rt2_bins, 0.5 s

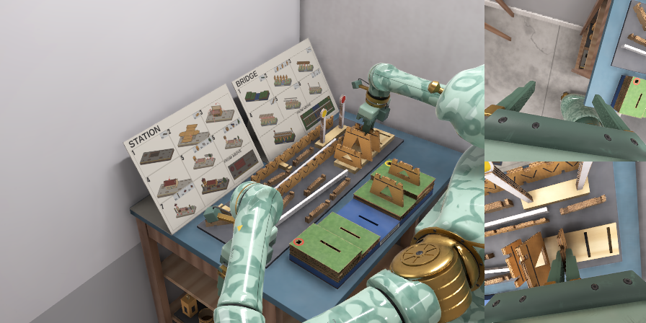R 589 -462 77, 18 0 -98, 0 -100 0, 5. L 426 300 204, 20 0 -98, -1 -100 0, 110. Base. Camera -102 850 1037, 55 -59 -59, -75 -65 -5

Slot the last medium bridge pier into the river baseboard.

0 126 132 198 125 128 128 255 128 128 128 128 128 128 0 128 128 128
